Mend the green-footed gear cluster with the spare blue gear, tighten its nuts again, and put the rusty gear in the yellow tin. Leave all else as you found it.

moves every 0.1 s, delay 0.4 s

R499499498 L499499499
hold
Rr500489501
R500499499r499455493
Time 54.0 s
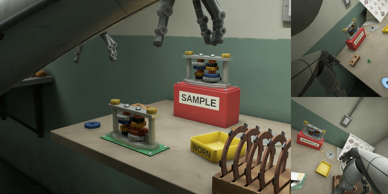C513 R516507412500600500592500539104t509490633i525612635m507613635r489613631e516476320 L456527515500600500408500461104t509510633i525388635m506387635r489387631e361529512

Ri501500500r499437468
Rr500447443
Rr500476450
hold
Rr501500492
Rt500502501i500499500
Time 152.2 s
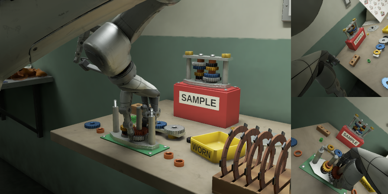C513 R492563443500600500570500571041t514521634i526578636m507578636r489544571e508477351 L456527515500600500408500461104t509510633i525388635m506387635r489387631e361528512

Rt502524494i499488497m500488496r500500497
Rt502524494r500500497
Rt502524494r500500497
Rt502524494r500501497
Rt502524494r500501497
Rt502524494r500501497
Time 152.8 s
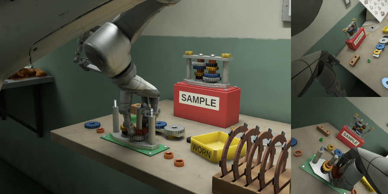C513 R492563442500600500570500571038t514523634i526577635m507577635r489544566e508477351 L456527515500600500408500461104t509510633i525388635m506387635r489387631e361528512

Rt502524494
R499498500t502524494r500501498
Rt502524494
Rt502525494r500501499
Rt502525494
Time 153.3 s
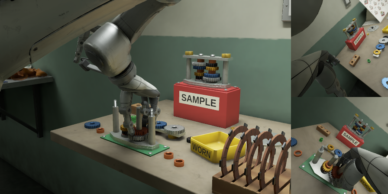C513 R492563442500600500570500571038t514523634i526577635m507577635r489545562e508477351 L456527515500600500408500461104t509510633i525388635m506387635r489387631e361528512

Rt502525494
Rt502525494
R499496499t502525494
R499495499t502525494
R499495499t502524494
R499494499t502525494
R500493499t502525494
R500493499t503525494
R499494499t503525494
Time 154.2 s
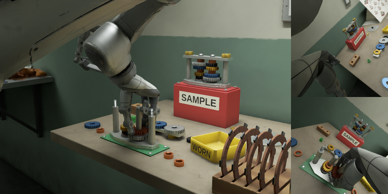C513 R492563443500600499570501571038t514523634i526577635m507577635r489546560e508477351 L456527515500600500408500461104t509510633i525388635m506387635r489387631e361528512

R499494499t503525493
R499494499t503525493
R500493499t503525493
R500491499t503525493
R499491498t503525493
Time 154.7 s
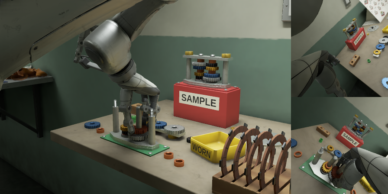C513 R492561443500600500570500571038t514523634i526577635m507577635r489546560e507476351 L456527515500600500408500461104t509510633i525388635m506387635r489387631e361528512

R499492498t503525493
R499493499t503524493
R499493499t503524493
R499493498t503525494i498488498
R499493498t503525494
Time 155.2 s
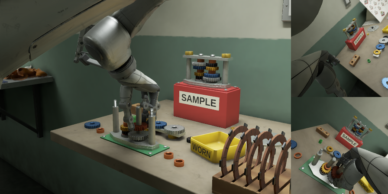C513 R492559443500600500570500571038t514523634i526577635m507577635r489546560e507476350 L456527515500600500408500461104t509510633i525388635m506387635r489387631e361528512

R499493498t503524493
R499493499t503524493
R499492499t503524493
R499492498t503524494e498497500
R499493498t503524494e498497500
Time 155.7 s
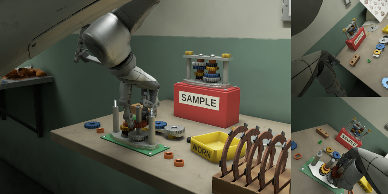C513 R492557443500600500570500571038t514523634i526577636m507577635r489546560e507474350 L456527515500600500408500461104t509510633i525388635m506387635r489387631e361528512

R499493499t503524494e499499501
R500492499t503524494e500499500
R500492498t503525494i498488497e500499500
R499493498t503525494e499499500
R499493499t503525494e499500500
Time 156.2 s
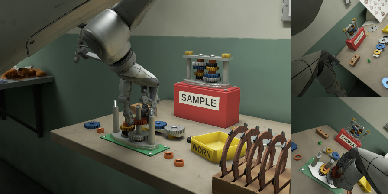C513 R492556443500600500570500571038t514523634i526577636m507577635r489546560e506473349 L456527515500600500408500461104t509510633i525388635m506387635r489387631e361528512

R499492499t503524493
R499492498t503525493
R499492498t503525493m499488497
R499492498t503524493
R500492499t503524493
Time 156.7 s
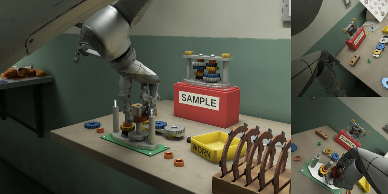C513 R492554443500600500570500571038t514523634i526577636m507577635r489546560e506472349 L456527515500600500408500461104t509510633i525388635m506387635r489387631e361528512

R500493499t503524493m500488496
R499493499t503524494
R499493498t503524494
R499492498t503524494
R499492498t503524494
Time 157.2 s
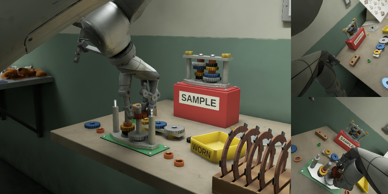C513 R492552443500600500570500571038t514523634i525578636m506577636r489546560e506472348 L456527515500600500408500461104t509510633i525388635m506387635r489387631e361528512

R499493499t503524494
R499493499t503524493
R499493499t503524493
R499492498t503524494
R499493498t503524494
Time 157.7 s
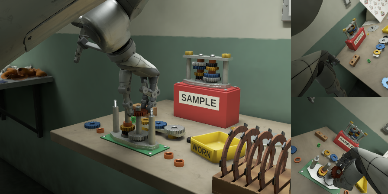C513 R492550442500600500570500571038t514523634i525577636m507577636r489546560e506471347 L456527515500600500408500461104t509510633i525388635m506387635r489387631e361528512

Rt503524494
Rt503524494
Rt503524494
Rt503524494
R499494499t502522494i499488497m500489496
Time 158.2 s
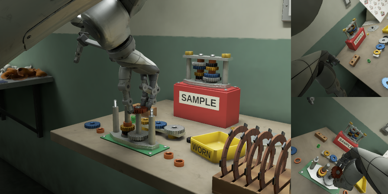C513 R492548442500600500570500571038t514523634i525578636m507577636r489546560e506470347 L456527515500600500408500461104t509510633i525388635m506387635r489387631e361528512

R499492499t502521494i499489497m500490496
R499490498t502520495i499490497
R499489498t502519496i499491498m499491497
R499486498t502519496
R499482499t502519496
R505482496500497500500t502518496
R516491493500494500500t502518496m500492497
R529496489500492500500t502518496
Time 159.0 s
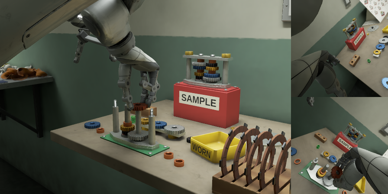C513 R492546442500600500570500571038t514523634i526577635m506577636r489546560e505469346 L456527515500600500408500461104t509510633i525388635m506387635r489387631e361528512

R540499486500491500500t502518496
R545502484500491500500t502518496e521520470
R546505483501491500500t502518496e520522471
R546509484501491500500t502518496e519526473
R546513484500490500500t502517496e518531477
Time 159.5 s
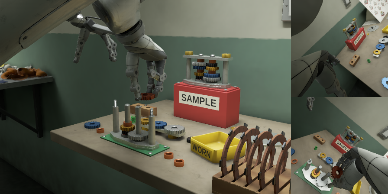C513 R501540439500600500563500578038t514523634i526577635m506577635r489546560e511472336 L456527515500600500408500461104t509510633i525388635m506387635r489387631e361528512

R544518485500490500500t502517496e516532480
R540523486500491500500t502517496
R530526488500491500500t502518496
R516524493501491500500t502518496
R507517496501493499500t502518496
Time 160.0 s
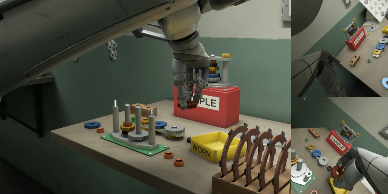C513 R526545431500600500548500588038t514523634i526577635m506577635r489546560e521486321 L456527515500600500408500461104t509510633i525388635m506387635r489387631e361529512

R501508498t501517496
R499502499t501517496
R499500499t501518496
Rt501518496
Rt501518496
